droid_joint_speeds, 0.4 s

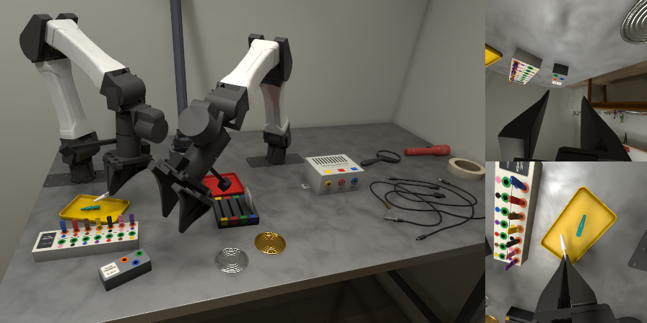R joints 45 -12 131 62 98 -70, 240 -208 62, 9 -10 -99, -90 -44 -4, 2. L joints 42 27 85 25 74 -16, 427 -74 100, 31 -64 -70, 90 44 0, 58. Camera 940 -115 515, -83 28 -48, 29 96 6

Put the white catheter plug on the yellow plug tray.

[-0.02, 0.16, 0.24, -0.33, 0.01, -0.01, 1.00, 0.00, 0.00, 0.00, 0.00, 0.00, 0.00, 0.23]
